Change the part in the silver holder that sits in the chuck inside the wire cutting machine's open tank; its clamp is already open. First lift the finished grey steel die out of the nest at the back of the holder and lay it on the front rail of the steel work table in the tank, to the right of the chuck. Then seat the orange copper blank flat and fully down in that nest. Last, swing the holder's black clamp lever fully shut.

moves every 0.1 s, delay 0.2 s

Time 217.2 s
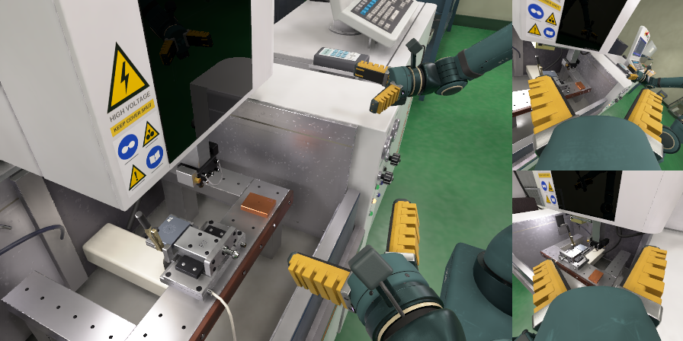C539 R555605450401507490489480597087e648546411 L520583322472507596590466528088e610543281

hold
R497504499498500496500
R492511497496500489495
R486519494493500480500
R482525492491500474496
R479529492491501472500
R477531492492503471500
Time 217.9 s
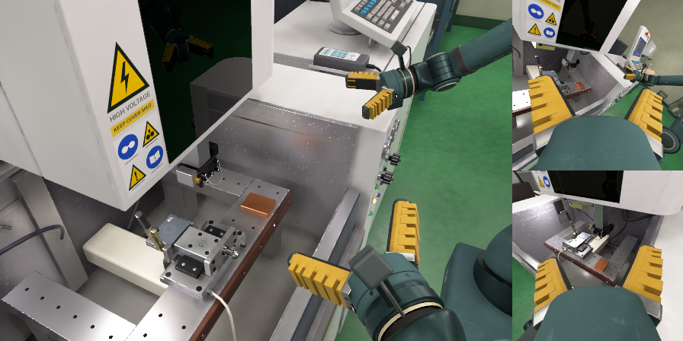C539 R550611448405527488485491598080e647545411 L520583322472507596590466528087e610543281

R477530492494506474495
R479528492497508479500
R480527492499508482500
R479528492501509484496
R478529492503511488500
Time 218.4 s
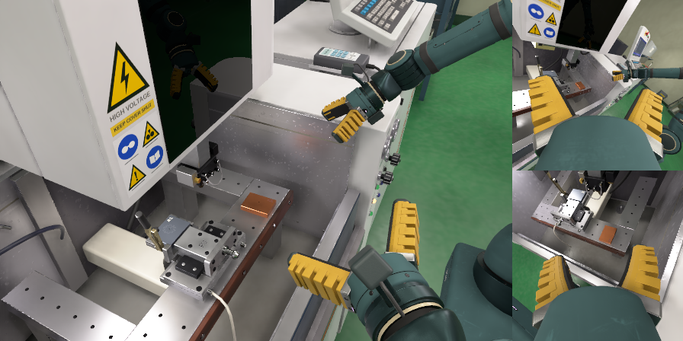C539 R538628444426567490494508600075e637546417 L520583322472507596590466528087e610543281

R478530492504513492500
R476533490505515496500
R471539488505519502500
R468542491505520507500e441515497
R467546496505519510497e439525505
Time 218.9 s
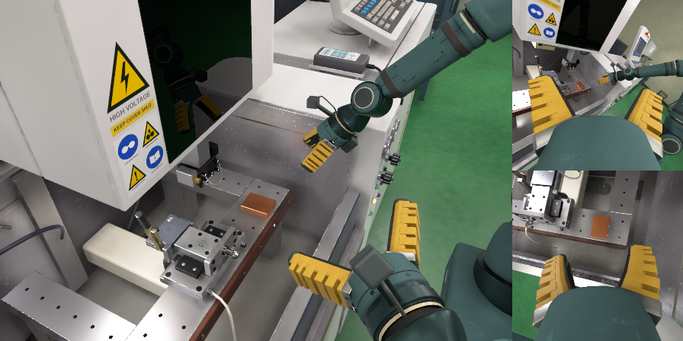C539 R525645439438578511518501598072e617548418 L520583322472507596590466528087e610543281

R465544502504514510497
R465544511502509507500
R465541516501504505497
R468538519501501503500e469541523
R474531517e479535521
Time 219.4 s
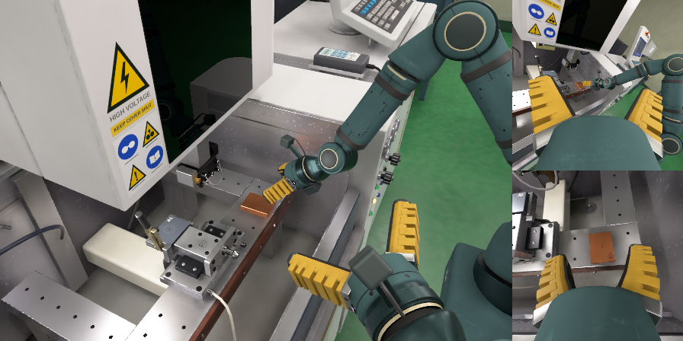C539 R505669440432566532543500590070e586563421 L520583322472507596590466528087e610543281

R482523513500500501500e485526514
R489514508e491516507
Re497507504
hold
hold
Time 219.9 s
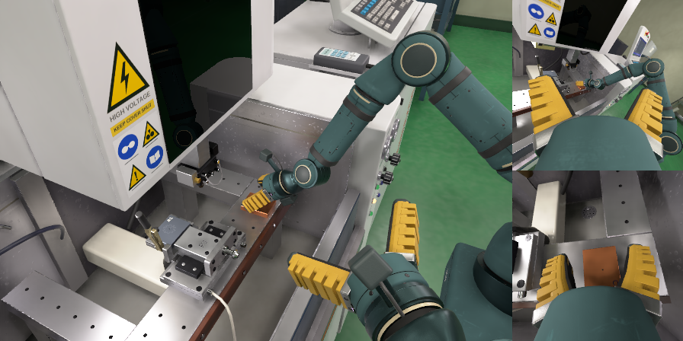C539 R494681446431564533543500590070e574579429 L520583322472507596590466528087e610543281

hold
R500508501
R500515501500501500500
R500517501
R500514500
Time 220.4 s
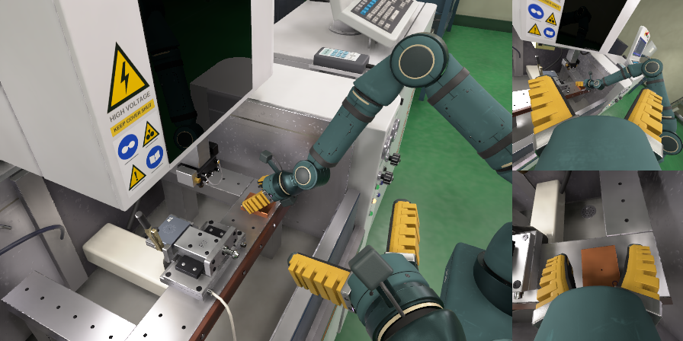C539 R494683447431564533543500590070e574580430 L520583322472507596590466528087e610543281

R500508500
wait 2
R500500500500500500460
R500500500500500500460
R500500500500500500460
hold
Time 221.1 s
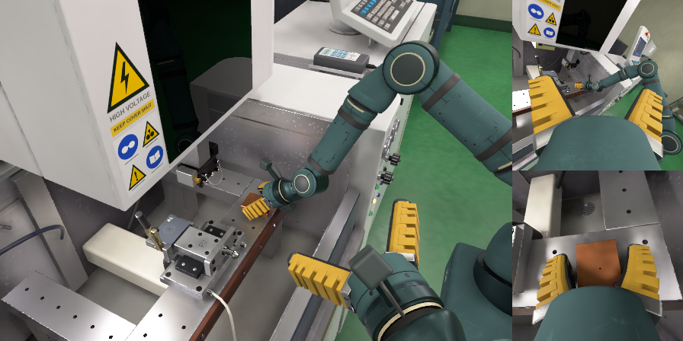C539 R494688447431564533544500590070e571585431 L520583322472507596590466528087e610543281

R500500500500500500460
R500500500500500500490
R500500500500500500490
R500500500500500500490
hold
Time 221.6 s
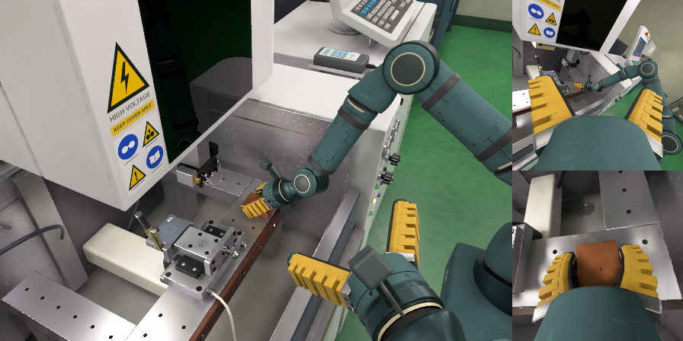C539 R494688447431564533544500590057e571585431 L520583322472507596590466528087e610543281

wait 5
R497498496500497500500
R493497491500495500500
R489496486500494500500
R488497484500493500500
R490499487500493500500
R493501489500494500514
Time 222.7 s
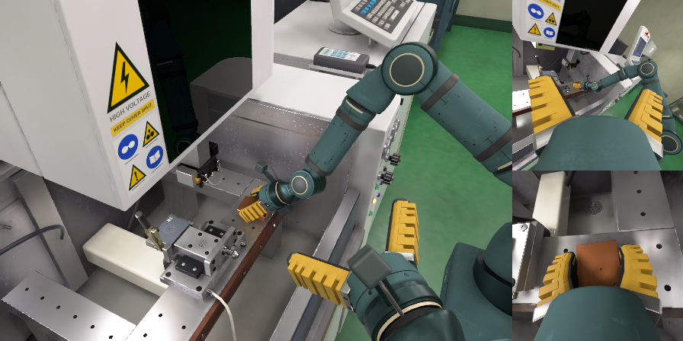C539 R490688442429564528537500593057e571585431 L520583322472507596590466528087e610543281

R496500494500497500511
R499500497
hold
hold
hold
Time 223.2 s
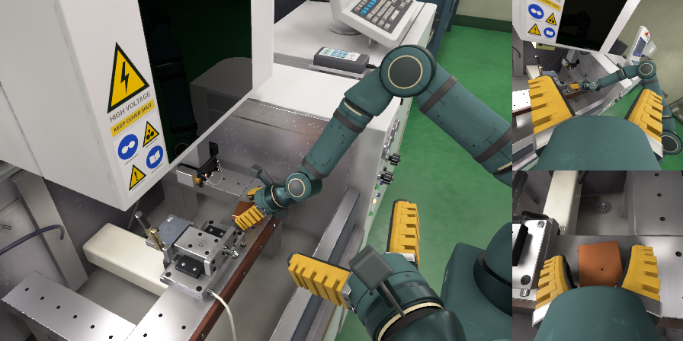C539 R488688438427564523530500595074e570586431 L520583322472507596590466528087e610543281

hold
hold
R500492500
R500481499501499500460e505484491
R499470495506496497460
R497464489513492494460
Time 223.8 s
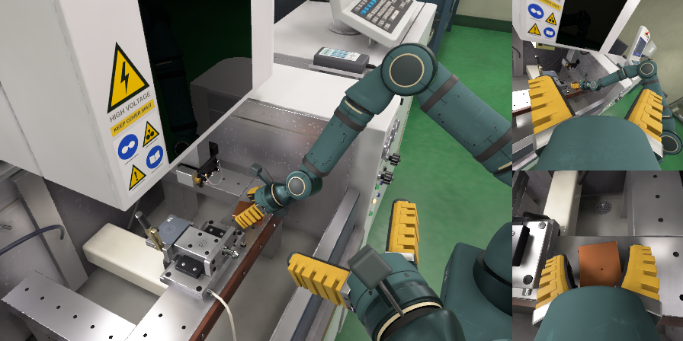C539 R488686438427564523530500595071e570585431 L520583322472507596590466528087e610543281

R497467484519488491500
R496473481523485489460
R494476480525483488467
R493479481525484488500
R489482482525484488500e488495432
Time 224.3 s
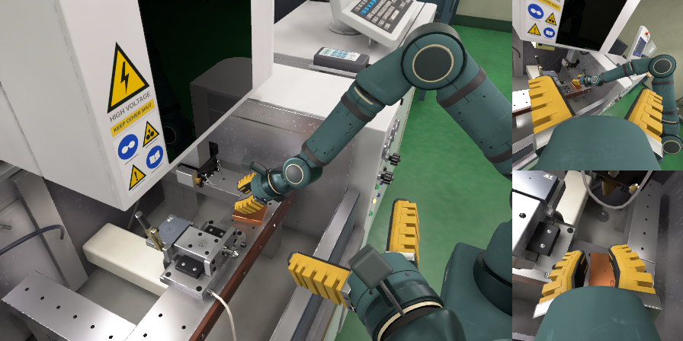C539 R486669431431566529507467594033e570570411 L520583322472507596590466528087e610543281

R485487484525484487500
R480491485525484486500
R477495486525485486500
R476498488525485487500
R475499488525485487500
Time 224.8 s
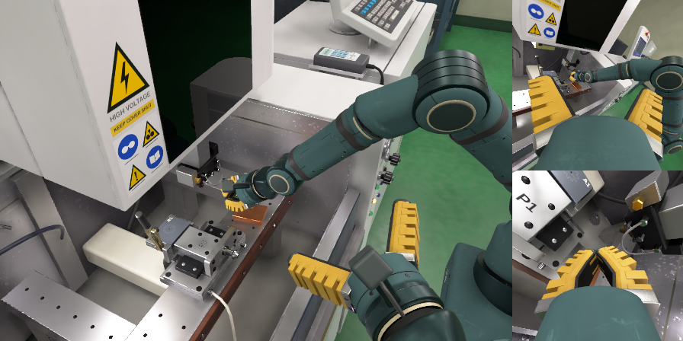C539 R478661422437567539468431565000e564570377 L520583322472507596590466528087e610543281

R473501489525485486500
R473502490525486487500
R473507493521488489500
R475512496515492492500
R482514502508496496500
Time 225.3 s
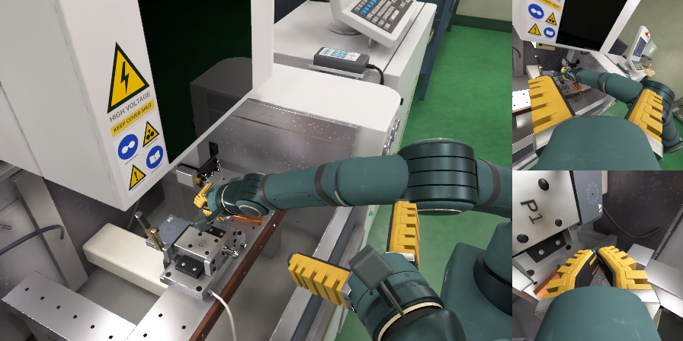C539 R464662416440560552437424516000e556589352 L520583322472507596590466528087e610543281

R488513503
R494507503
hold
hold
R500500499
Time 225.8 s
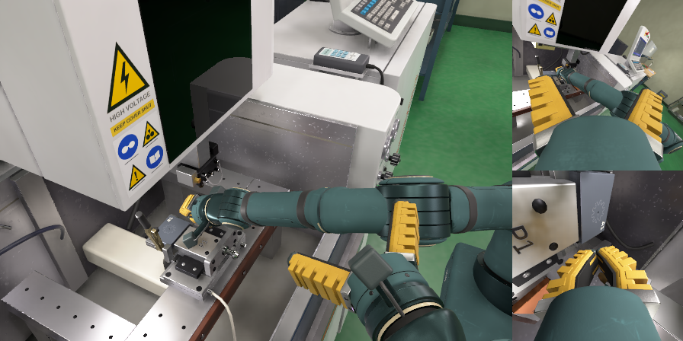C539 R456667417440558555433426505000e551602350 L520583322472507596590466528087e610543281

R500501500
R499505501
R498509501
R497510501
R497508501
R496504501
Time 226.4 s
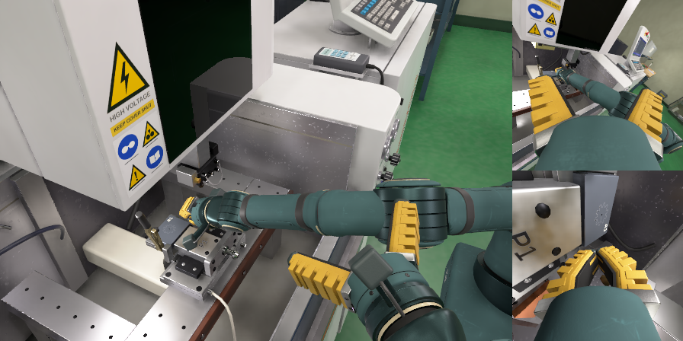C539 R456670417440558555433426505000e550604351 L520583322472507596590466528087e610543281

R495501501
R493501502
R493501503
R494499503
R495496503
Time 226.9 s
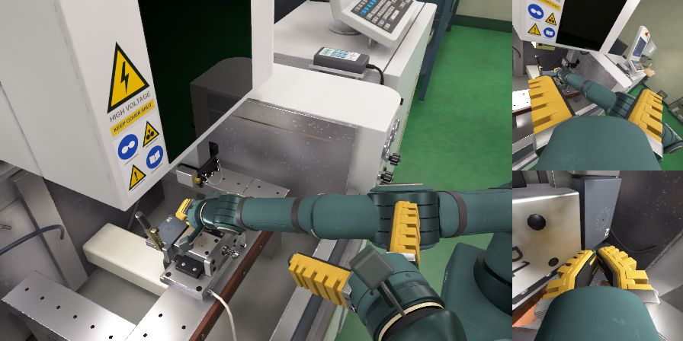C539 R454671417440558555432426505000e549607352 L521583322472507596590466528087e610543281

R495493503501500501500
R495492503
R495492503
R495492504
R495493505
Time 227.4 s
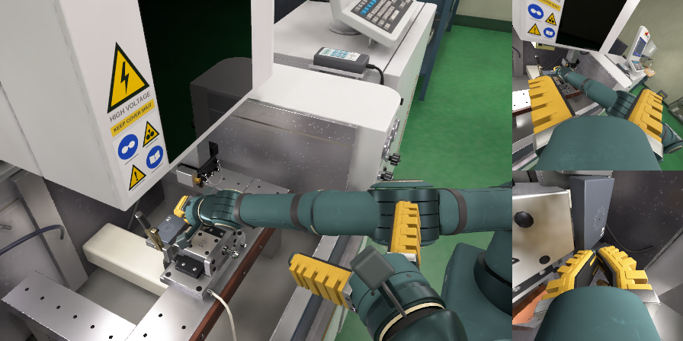C539 R453669418440559555432427505000e549606353 L521583322472507596590466528087e610543281

R496496506
R498498507
R499500508
R500501508
R499502507
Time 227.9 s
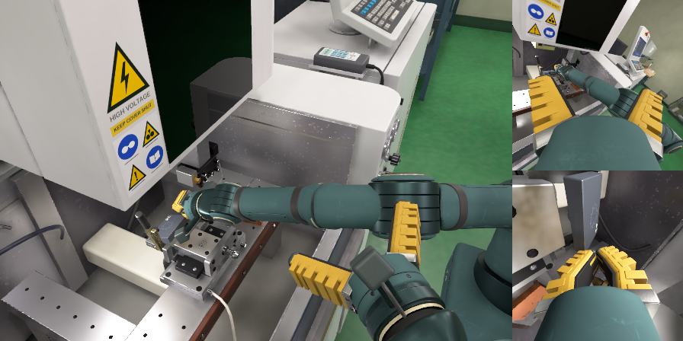C539 R452666419440559555432427505000e549604354 L520583322472507596590466528087e610543281

R500504506
R502506505
R503507503
R504507503
R505503501
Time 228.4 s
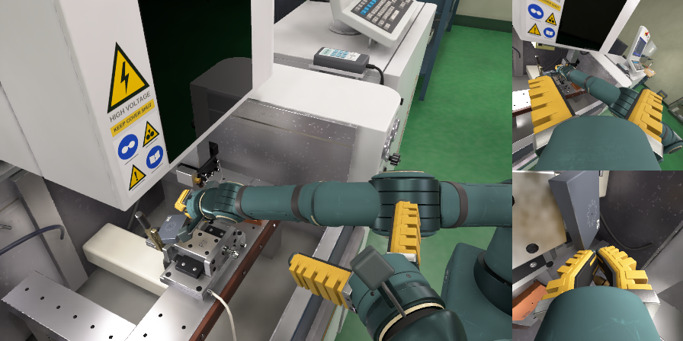C539 R454667420440558555433426505000e549603355 L520583322472507596590466528087e610543281

R506497499499500500500
R504490497495499501500
R499488495491498503500
R493493493485496504500
R487498490482495504500
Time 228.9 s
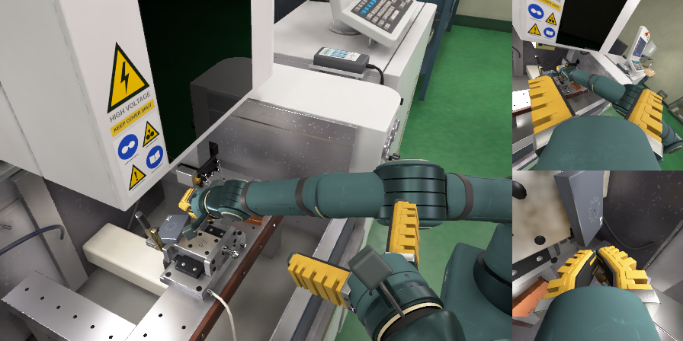C539 R456665419439560551434426508000e551599355 L520583322472507596590466528087e610543281

R485501489483495504500
R487506489486495503500
R492510494491492502500
R497512498497489501500
R502508498499493500500
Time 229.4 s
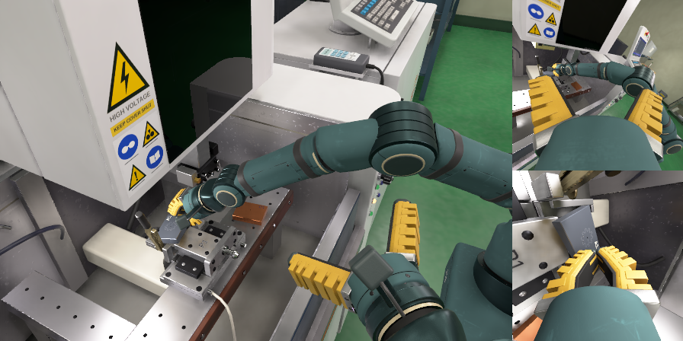C539 R449666414431567527437426523000e551589376 L520583322472507596590466528087e610543281

R505507496499499499500
R508507493500505498500
R511507491499509497500
R514508491499512496500
R514509491499513496500
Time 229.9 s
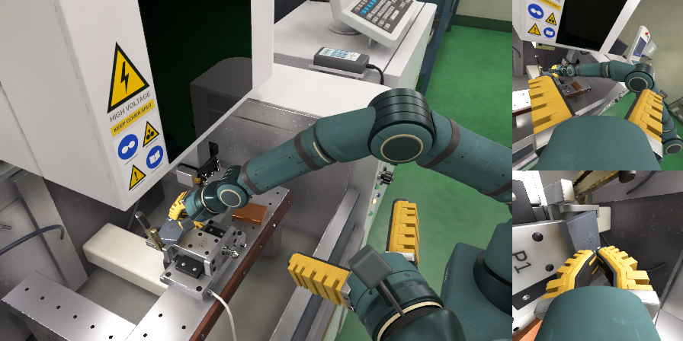C539 R451667412430567525437425523000e552587382 L520583322472507596590466528087e610543281

R513509491499516496500
R512509492499518497500
R512509491499519497500
R511508491498519498500e501528462
R509508492498519498500e501529469
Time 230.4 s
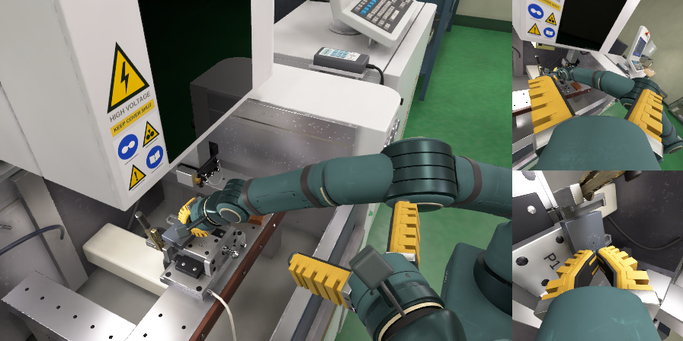C539 R457667408442570542443428541000e553592358 L520583322472507596590466528087e610543281

R508508492499519498500e500531473
R507508492499519499500
R506508492500519499500
R505508492500519499500
R504508493500517500500
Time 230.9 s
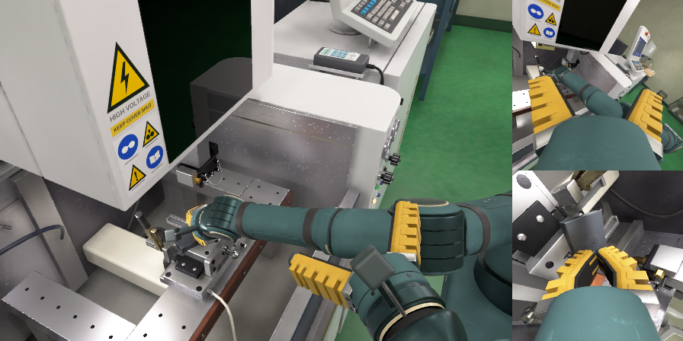C539 R462667404461572557460430559000e554606342 L521583322472507596590466528087e610543281

R503508495500514500500
R503508498500510499500
R502508500
R501508500500502500500
hold
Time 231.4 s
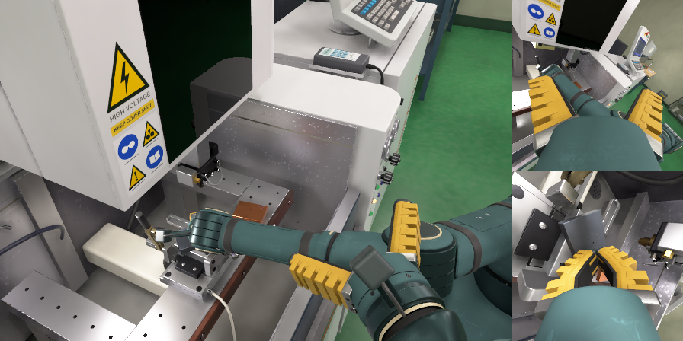C539 R463667401476571566475430567000e552616339 L520583322472507596590466528087e610543281

hold
R501500500499501499500
R500494500499501500514
R498491500498498507509
R497493500496494515520
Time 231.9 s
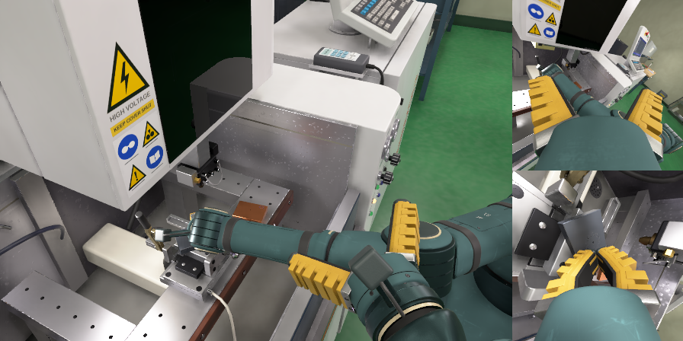C539 R463667401477572565476431568000e552616339 L520583322472507596590466528087e610543281

R495495501493491522500
R494496501490490526533
R496498501488490522500
R497500501487491516500
R497501502486492513500
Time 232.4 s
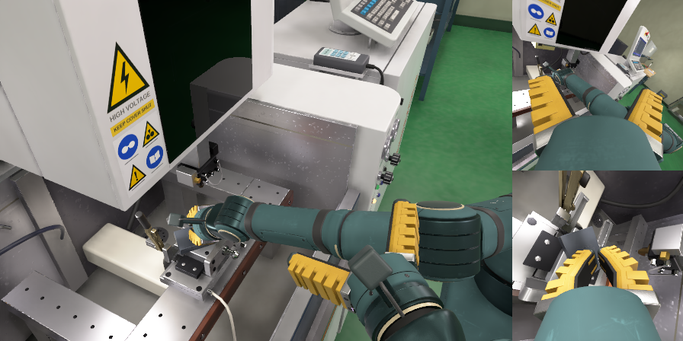C539 R461664402445566551490434574014e557603338 L520583322473507596590466528087e610543281

R496503501485491510512
R495503500484490507500
R495505499482489504500e504486592
R494503499480488502512e507500588
R494503500479487499500e509512588
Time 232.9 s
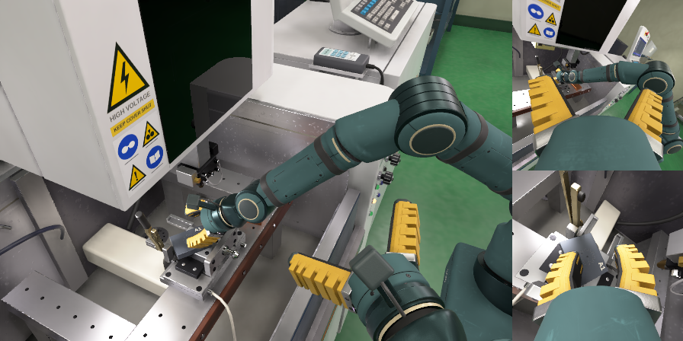C539 R459665402426563522488455589048e558578375 L520583322472507596590466528087e610543281

R495504501478486497500
R495503502479487496507
R495503503482489495500e506532552
R497503502488491495500
R499503503
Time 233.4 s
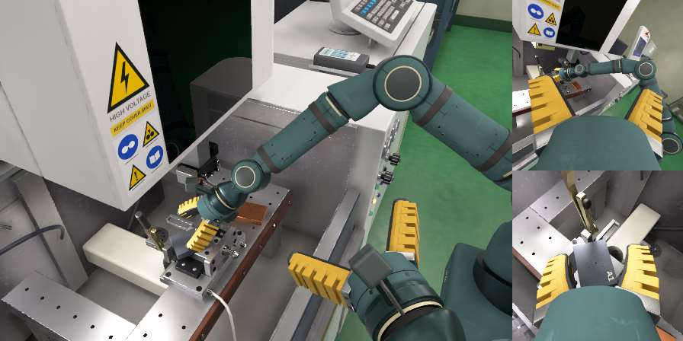C539 R456666401428566480467491594069e561585416 L520583322472507596590466528087e610544281

R500503501498499499500
hold
hold
hold
R499500497500498500500
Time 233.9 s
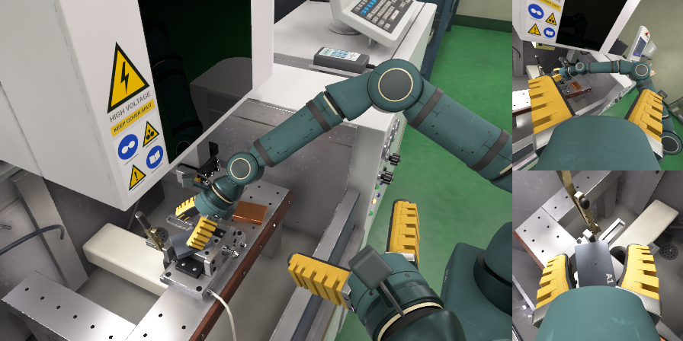C539 R456667402432567472461500592069e562592425 L520583322472507596590466528087e610543281

R498500494500496500500
R498500493500496500500
R498501494500496500500
R498500496
hold
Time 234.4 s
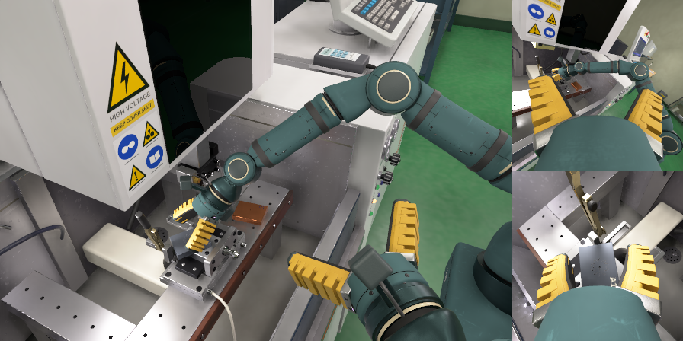C539 R455667399433567468457500590069e561593425 L520583322472507596590466528087e610543281

hold
hold
R500506500
R500512500
R500514500
R500513500
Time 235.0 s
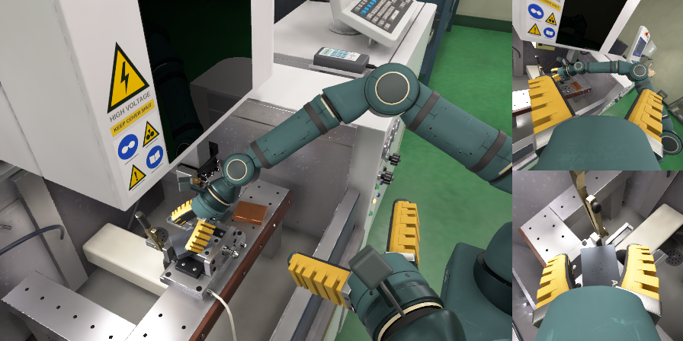C539 R455668399433567467456500590069e561595425 L520583322472507596590466528087e610543281

R500508500
hold
hold
R500500500500500500460
R500500500500500500460
R500500500500500500460
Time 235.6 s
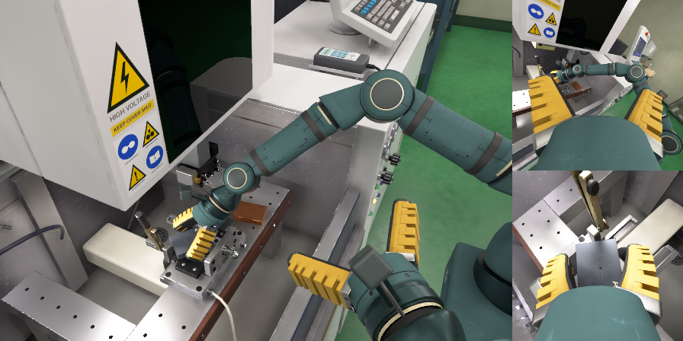C539 R455673399433567467456500590069e560598426 L520583322472507596590466528087e610543281

hold
R501501498499500500460
R501501498499500500490
R501501498499500499490
R500501498499500499490
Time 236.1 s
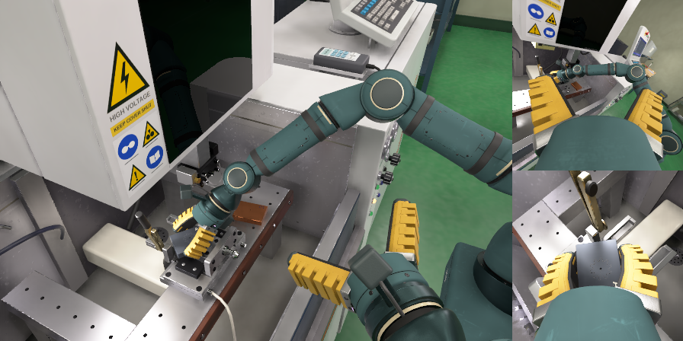C539 R455673399433566468456499590057e560598426 L520583322472507596590466528087e610543281

hold
hold
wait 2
R501491498
R503483500499500499500
R515477511500504500500
